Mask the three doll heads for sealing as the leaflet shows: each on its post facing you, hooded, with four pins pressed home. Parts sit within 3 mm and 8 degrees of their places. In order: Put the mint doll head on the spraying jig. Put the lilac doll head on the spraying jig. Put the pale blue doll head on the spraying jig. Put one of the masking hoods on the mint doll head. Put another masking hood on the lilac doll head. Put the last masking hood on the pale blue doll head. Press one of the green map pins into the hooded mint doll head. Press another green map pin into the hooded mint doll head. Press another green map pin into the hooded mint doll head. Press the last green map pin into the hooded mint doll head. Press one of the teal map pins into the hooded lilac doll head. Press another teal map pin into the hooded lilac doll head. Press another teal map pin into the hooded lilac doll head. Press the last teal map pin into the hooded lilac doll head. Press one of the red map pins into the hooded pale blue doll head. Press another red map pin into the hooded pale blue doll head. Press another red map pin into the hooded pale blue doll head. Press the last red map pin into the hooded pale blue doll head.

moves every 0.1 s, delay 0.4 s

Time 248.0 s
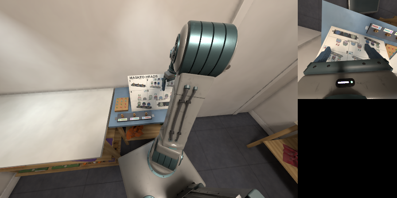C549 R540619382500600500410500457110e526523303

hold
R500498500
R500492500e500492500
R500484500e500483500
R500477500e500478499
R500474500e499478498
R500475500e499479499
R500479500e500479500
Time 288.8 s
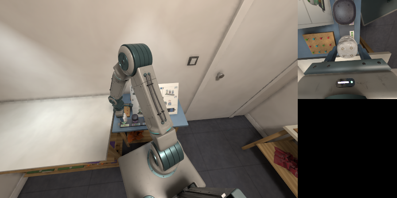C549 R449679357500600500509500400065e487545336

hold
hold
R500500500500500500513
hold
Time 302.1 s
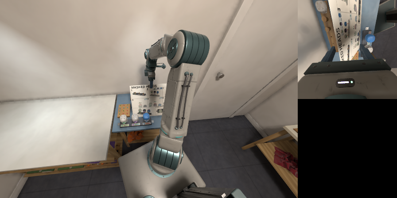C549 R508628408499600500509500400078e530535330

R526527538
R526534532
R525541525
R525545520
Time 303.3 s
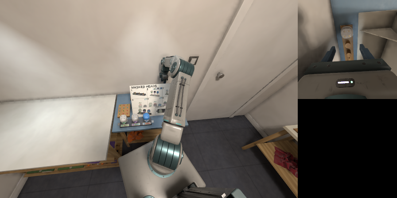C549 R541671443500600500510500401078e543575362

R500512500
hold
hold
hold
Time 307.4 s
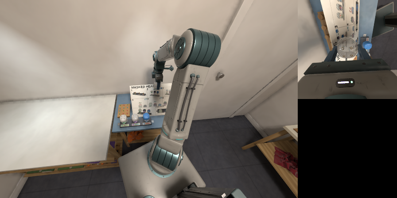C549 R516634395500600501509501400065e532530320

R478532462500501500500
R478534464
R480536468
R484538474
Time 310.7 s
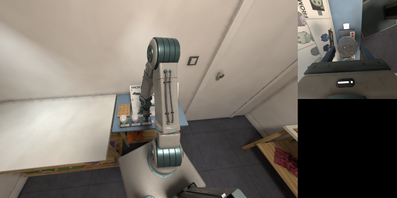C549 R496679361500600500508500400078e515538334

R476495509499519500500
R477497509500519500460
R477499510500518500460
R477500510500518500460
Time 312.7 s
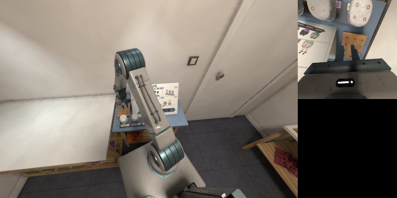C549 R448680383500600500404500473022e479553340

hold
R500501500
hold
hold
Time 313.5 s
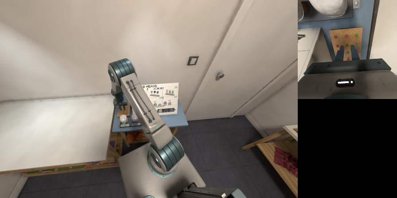C549 R442691387500600500400500491022e472562343

R500506500500500500500
R500503500
hold
hold
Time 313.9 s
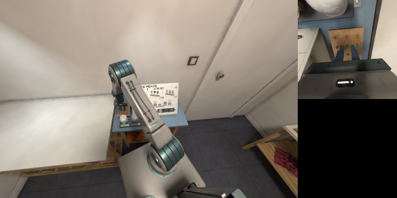C549 R442696387500600500400500492022e471565345

R500500500500500500478
hold
hold
hold
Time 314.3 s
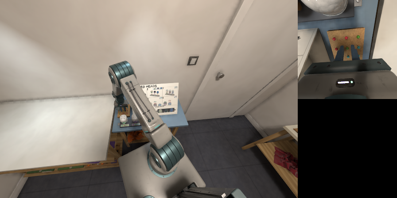C549 R442697387500600500400500492022e471566346

R500498500
R500490500
R501478499
R501465494
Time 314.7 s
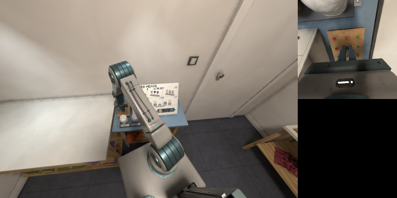C549 R442697387500600500400500492008e471566346

R502457489
R503455480
R505458472
R506466463
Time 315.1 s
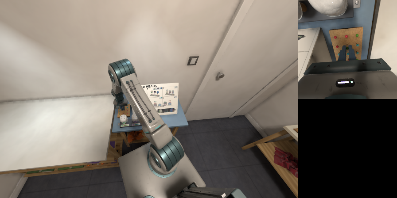C549 R442686385500600500400500492008e473560342

R507474457
R506484454
R506493457
R505502468
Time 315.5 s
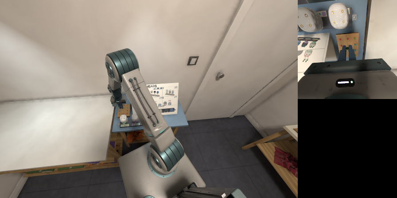C549 R444670374500600501400500492008e479545329

R504507480
R502506490
hold
hold
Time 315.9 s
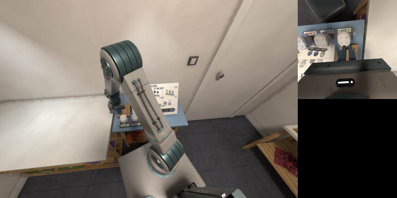C549 R446667357500600500400500492008e481537319

hold
R499504501
R498509501
R498511500
R499512500
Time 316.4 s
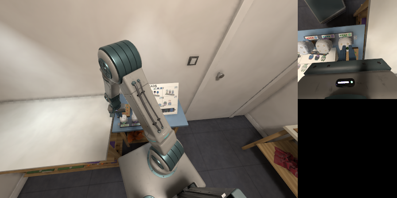C549 R446668354500600500400500492008e481537318

R500512500
R501512500
R501511500
R501510500
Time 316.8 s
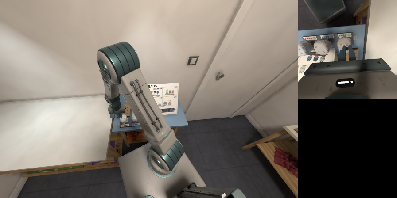C549 R446672354500600500400500492008e478539320

hold
hold
hold
R501502500
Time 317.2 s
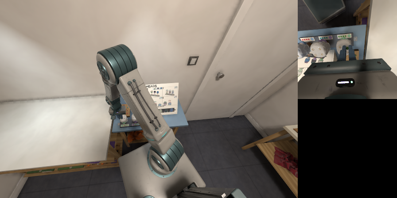C549 R445676354500600500400500492008e476542323

R501501501500500499510
R501501500500500500506
R501501500500500500500
hold
R500498500
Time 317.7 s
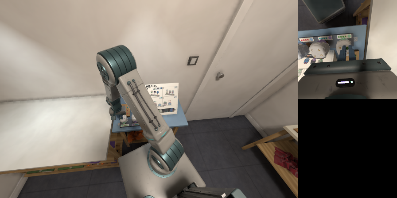C549 R445676354500600500400500492008e476542322

R499492501
R498485504
R493484514
R487488526500500500509
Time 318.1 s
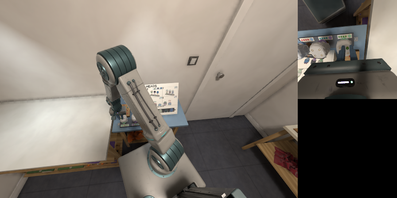C549 R446677354500600500400500492014e476542322

R482499534
R480511537
R482524534
R485532529
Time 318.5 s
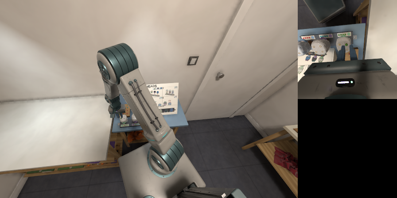C549 R443671359500600500400500492014e477541322

R490535519
R494534510
R498526504
R499516502
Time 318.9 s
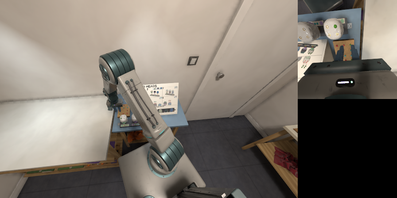C549 R436677373500600500400500492023e471552333

R500507501
hold
hold
R501505499
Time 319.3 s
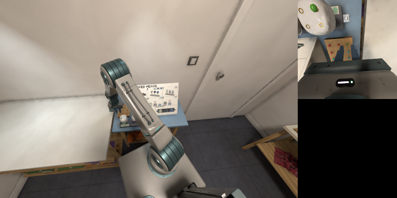C549 R434690378500600500400500492023e467561338

R501511499
R500513500
R500510500
R500507500
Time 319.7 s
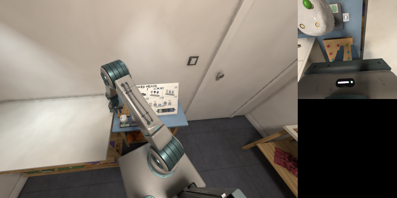C549 R434692378500600500400500492023e467562339

R500503500
hold
R500500500500500500478
hold
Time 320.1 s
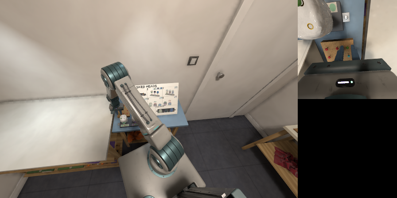C549 R434697378500600500400500492023e465565340

hold
hold
R500499500
R500493500
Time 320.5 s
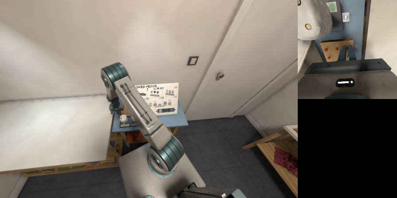C549 R434697378500600500400500492008e465565340

R501484500
R502471498
R504461495
R508453490e521466482
R513452484
R520457477
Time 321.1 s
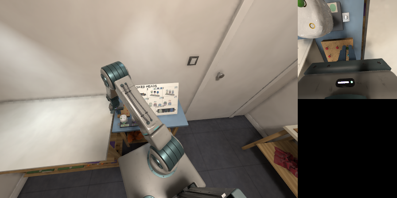C549 R434692378500600500400500492008e467560338

R525466470
R528480465
R529494464
R523505473
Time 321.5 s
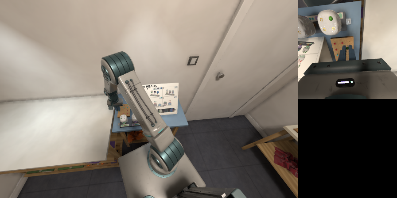C549 R438672372500600501400500492008e477544328

R514510484
R506508493
hold
hold
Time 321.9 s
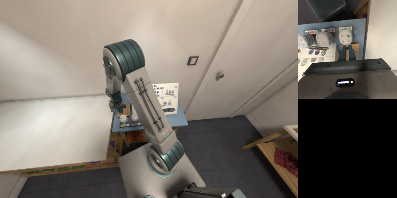C549 R450666358500600500400500492008e484535319

R500500500
R500501500
R500504500
R500508501
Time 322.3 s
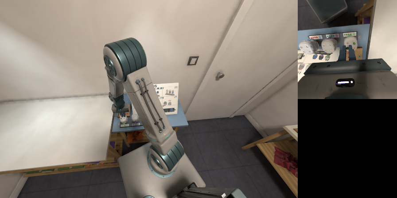C549 R452668355500600500400500492008e484536319

R500511501
R500511500
R500511500
R500512500
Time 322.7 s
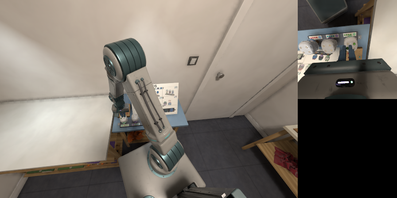C549 R452670355500600500400500492008e483537320

R499512500
R499510500
R499508500
hold
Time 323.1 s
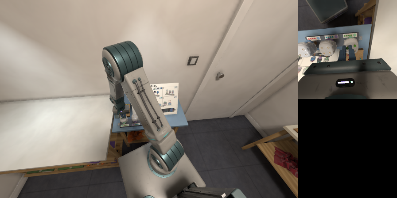C549 R452675355500600500400500492008e481539323

hold
R499502500
R499501500500500500510
R500501500500500500506
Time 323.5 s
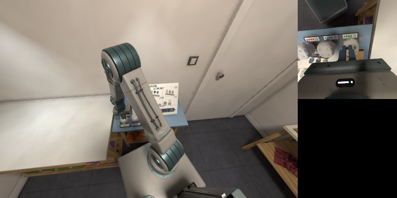C549 R452677355500600500400500492008e479540324

hold
hold
R500499501
R500491502500501500500
R499484506500504500500
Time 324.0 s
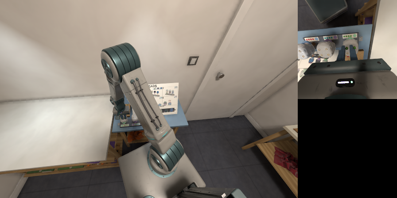C549 R452677355500600500400500492014e480540323

R499485515501510500500
R498491525501515499500
R498498531501517498500
R498503531501518498509
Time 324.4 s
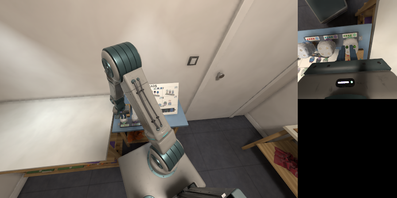C549 R452673356500600500400500494014e481539322

R498507530501519499500
R498509531501519499500
R498510532501519499500
R498511531501518499500
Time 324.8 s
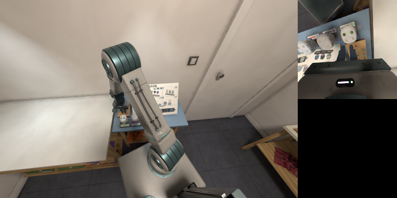C549 R451671368502600501402502519023e479541324

R498512531501518499500
R498513531501519498500
R497515531501519498500
R498516530502518499500
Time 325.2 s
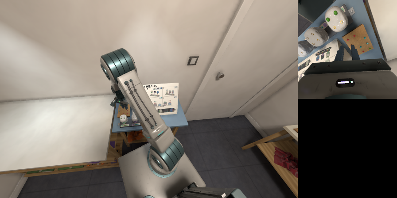C549 R451676381504600501411503546023e473549331

R499519530502518499500
R498521529501517499500
R498521522501513499500
R499517513501508500500
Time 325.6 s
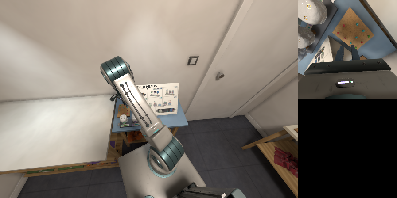C549 R450682395507600501427504569023e468560338

R500509505501504500500
hold
R500500500
hold
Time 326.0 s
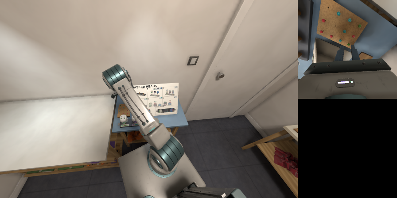C549 R449691404509600501442504582023e464571344

R500501500
R500505500
R501510499
R501512499
R501510500
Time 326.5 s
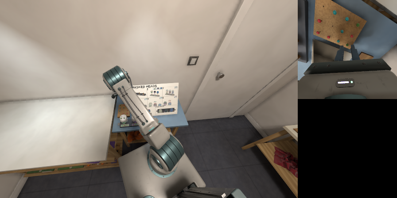C549 R449691405509600501443504582023e464572344

R500507500
hold
R500501500
R500500500500500500478
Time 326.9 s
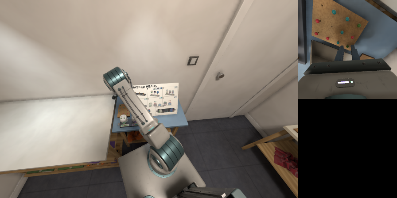C549 R450696404509600501443504582023e463574345

hold
hold
hold
R500498500
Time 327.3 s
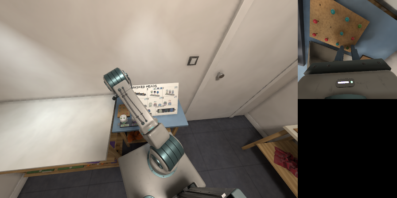C549 R450697404509600501443504582008e463575346

R500491500
R500483498500498500500
R499477490500493500500
R499476481500487500500
R499477475500484500500
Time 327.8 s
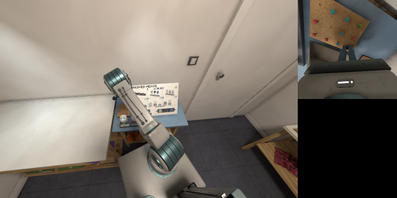C549 R450696404509600501443504582008e463574345

R499479473499482500500
R498480473499481500500
R498481472500481500500
R498482472500481500500
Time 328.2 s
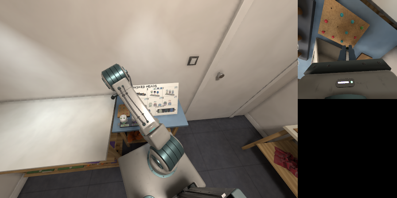C549 R449687399508600503433504574008e465563339

R498483472500482500500
R498484473500482500500
R498485473500481499500
R498485473500481499500
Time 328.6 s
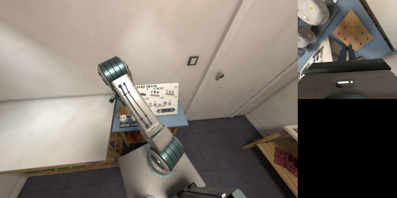C549 R448678387507600505415504552008e469552331

R498486472499482500500
R498488472499482500500
R499492474500482500500
R498498477500485500500
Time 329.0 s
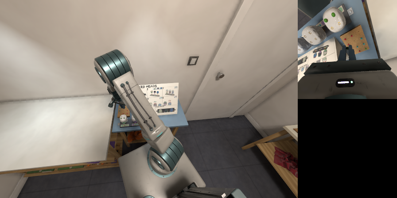C549 R447671375506600507404504526008e473544322

R499504483500489500500
R499504491499494500500
hold
R500500500500500500500
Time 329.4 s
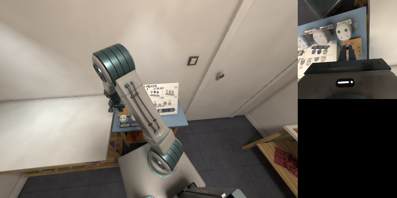C549 R446667363504600508400504500008e477538316

hold
hold
R500504500
R500508500
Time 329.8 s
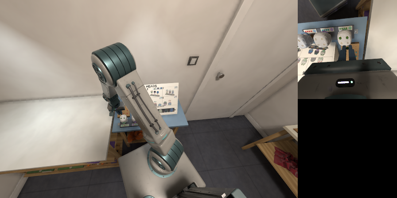C549 R445668360503600508400504492008e476538316

R500511500
R500511500
R500512500
R500512500
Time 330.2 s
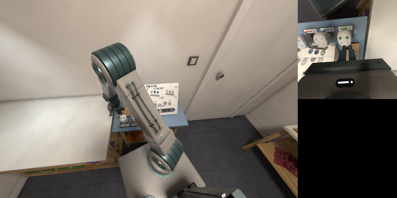C549 R445670360503600508400504492008e475539317

R500512500
R500510500
R501508500
hold
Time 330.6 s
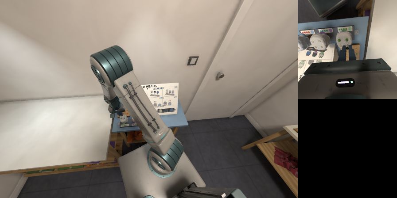C549 R445674360503600508400504492008e473542319

hold
R501502500
R501501499500500500510
R501500500500500500506
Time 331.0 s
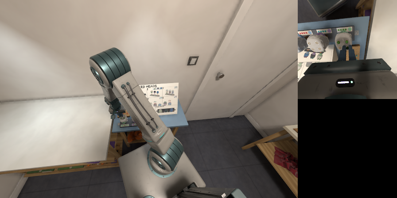C549 R445677360503600508400504492008e472543320

R500500500
hold
R500499500
R500492500
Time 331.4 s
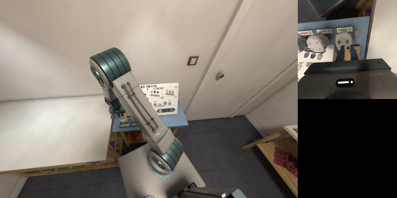C549 R445676360503600508400504492014e472543320

R500486502
R497488511499500500500
R493495522
R488504534498500501500
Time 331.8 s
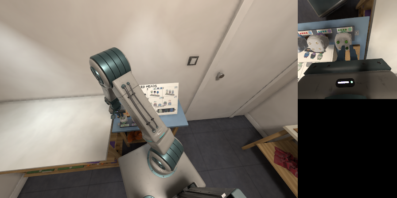C549 R445674360503600508400504492014e473542319

R485509540498500501509
R485513544498500501500
R485516544498500502500
R485519543498500502500
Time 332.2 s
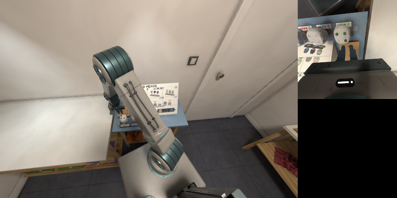C549 R443673369503600506400503492014e474544324

R486520542498500501500
R486522538498500501500
R488523533
R493520522499500501500
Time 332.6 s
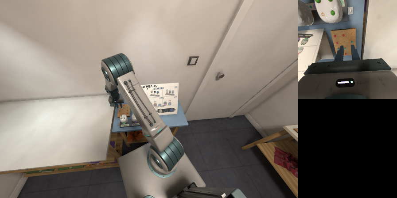C549 R436679388501600503400502492023e471557337

R496516512
R498509505
hold
hold
